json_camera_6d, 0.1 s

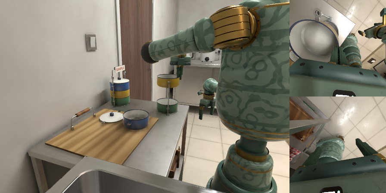R 414 127 1138, 0 95 31, 81 -19 56, 110. L 200 -110 984, 0 95 31, 100 1 -4, 3. Base. Camera 1251, 0 -95 -31
{"right": {"position": [0.414, 0.127, 1.138], "rotation": [-0.587, -0.252, 0.770, 0.810, -0.186, 0.556], "gripper": 0.110}, "left": {"position": [0.200, -0.110, 0.984], "rotation": [0.039, -0.307, 0.951, 0.999, 0.013, -0.037], "gripper": 0.003}, "base": [0.000, 0.000, 0.000]}

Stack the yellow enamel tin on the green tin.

{"right": {"position": [0.414, 0.127, 1.138], "rotation": [-0.587, -0.253, 0.769, 0.810, -0.186, 0.557], "gripper": 0.110}, "left": {"position": [0.200, -0.100, 0.987], "rotation": [0.038, -0.307, 0.951, 0.999, 0.017, -0.035], "gripper": 0.000}, "base": [0.000, 0.000, 0.000]}
